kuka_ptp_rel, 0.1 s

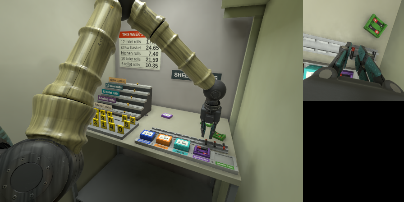R joints 147 15 -79 117 60 -44 -78, 294 -807 908, 18 -18 -97, -67 -74 1, 22. Torso joints 467. Camera -212 -368 1249, 92 -26 -30, -26 -96 4

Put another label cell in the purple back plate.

PTP_REL {A1 0.18, A2 0.35, A3 0.26, A4 -0.15, A5 -0.16, A6 0.14, A7 -0.94}
